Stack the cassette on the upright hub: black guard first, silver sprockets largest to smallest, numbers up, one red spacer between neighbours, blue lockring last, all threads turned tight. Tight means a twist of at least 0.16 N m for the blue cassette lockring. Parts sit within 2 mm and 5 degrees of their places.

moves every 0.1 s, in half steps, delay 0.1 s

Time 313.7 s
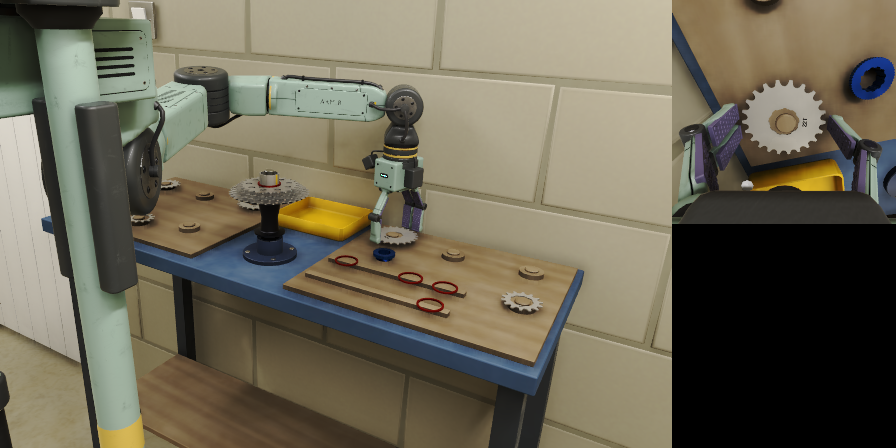C520 R532597510500600500428500430099e442534508

R500500500500500500484
hold
hold
hold
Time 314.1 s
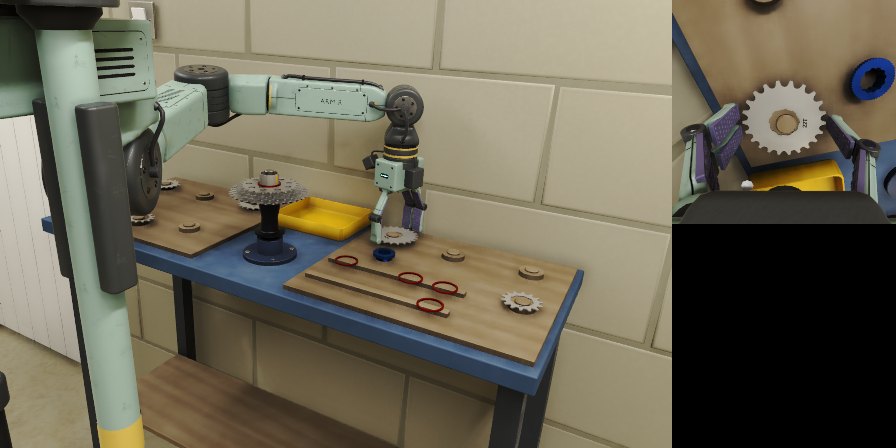C520 R532597510500600500428500430095e442533508

hold
hold
hold
hold
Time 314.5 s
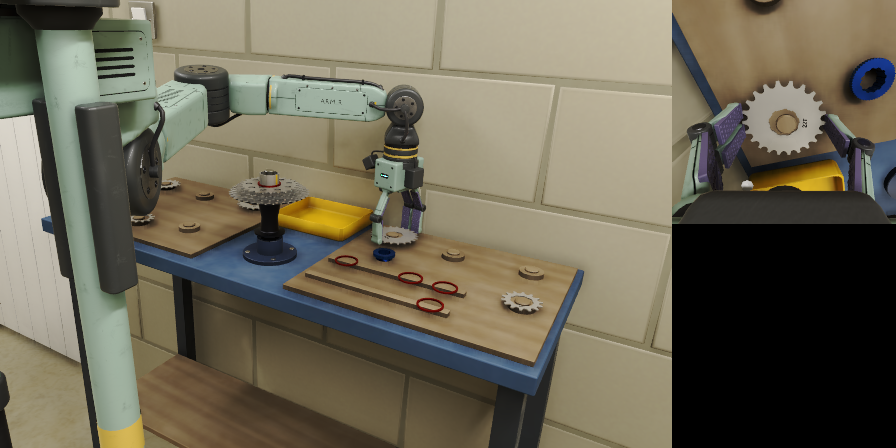C520 R532597510500600500428500430091e442533508

R498498500
R498486500
R498470500
R485452495500496500500
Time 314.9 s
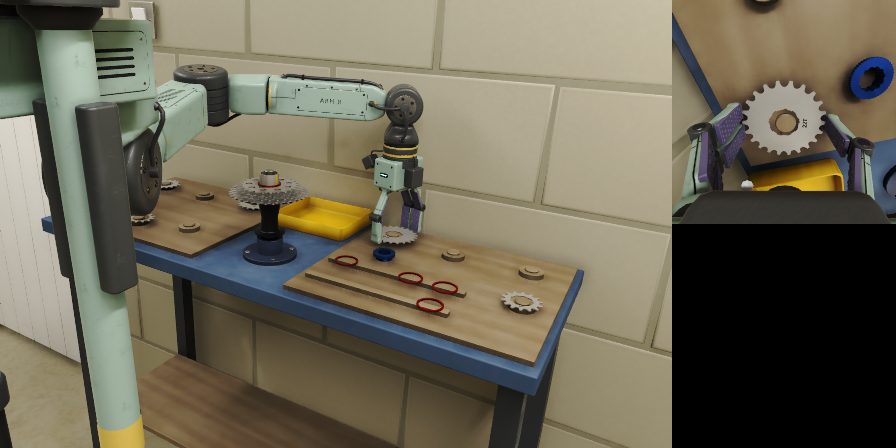C520 R532596510500600500428500430091e442533508

R465440489500492500500
R442434483498490500500e445462497
R426432479498490500500e431460495
R419432478498490502500e425462491
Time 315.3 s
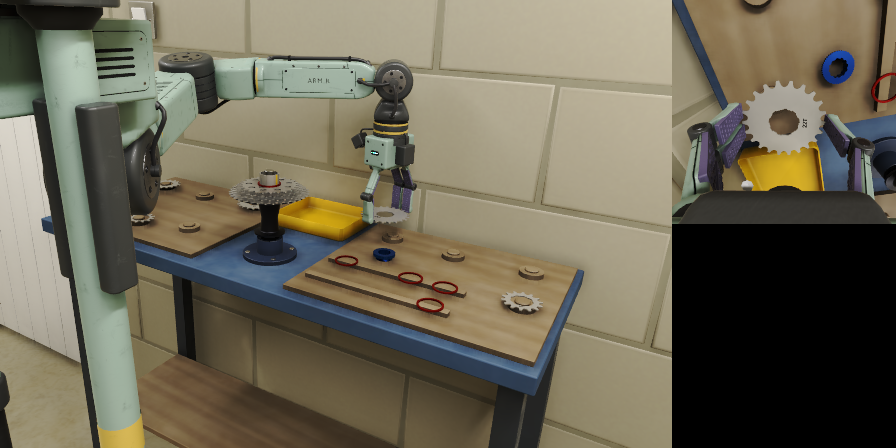C520 R525584508501600500432501427091e434527507

R417434476498490502500e426466487
R415434476498490502500e422466481
R415434474498490502500e421466477
R409440473498490502500e419472474
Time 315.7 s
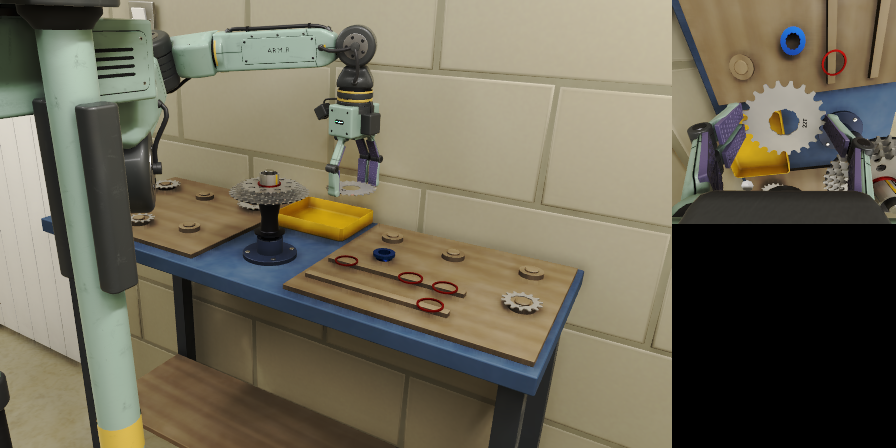C520 R508569503501600501438501422091e417519504

R405450473498490502500e413480470
R401468473498490502500e410492466
R403484471498490502500e408502463
R413496474498490500500e418510464
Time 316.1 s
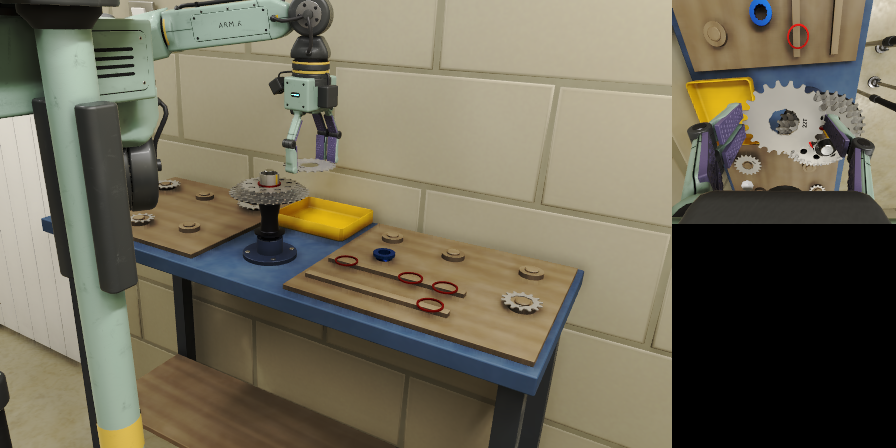C520 R488559497500600501444501417091e399515498

R436502482498492500500e439508470
R461510488498494502500
R483512494
R496508498
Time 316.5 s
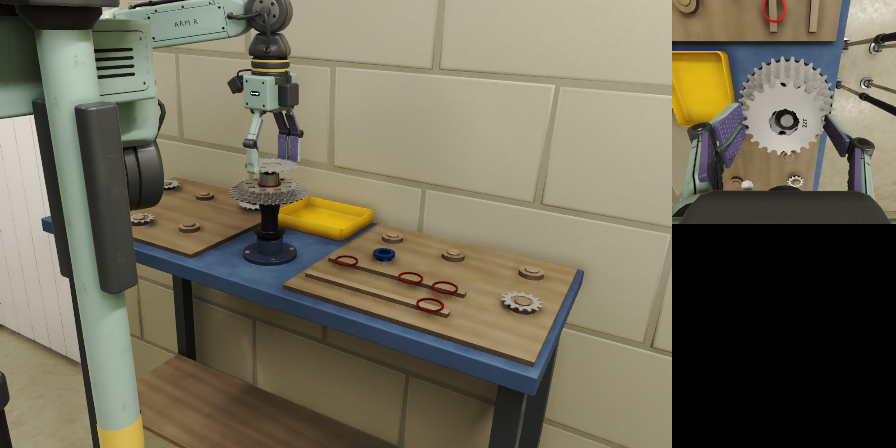C520 R474559493501600500449500414091e385517491

hold
hold
hold
R500504500
R500510500
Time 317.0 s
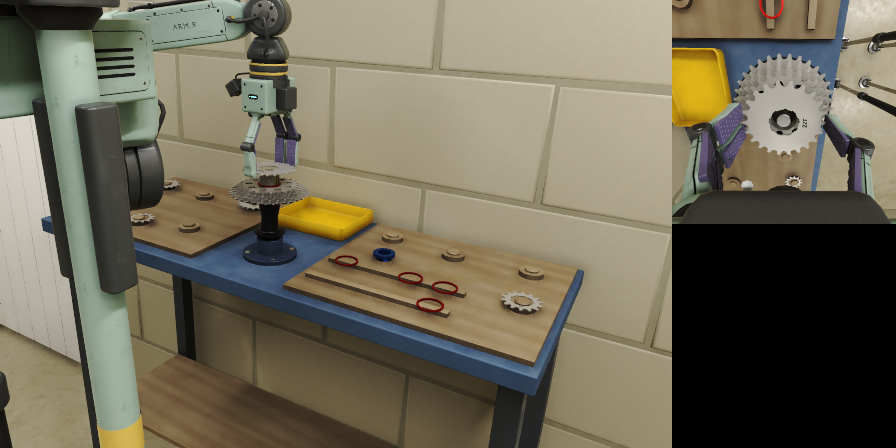C520 R473560493500600500449500414091e385517491

R500512500
R500510500
R500506500
hold
